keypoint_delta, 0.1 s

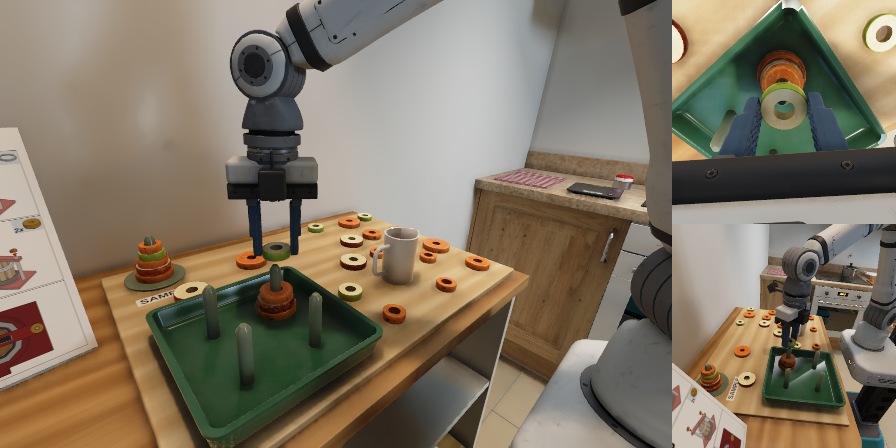R -77 185 409, 1 100 0, 99 -1 13, 39. Base. Camera 306, 1 34 94, 100 -4 0

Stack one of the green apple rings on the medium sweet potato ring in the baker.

R498500495505500500496501498 B500500500
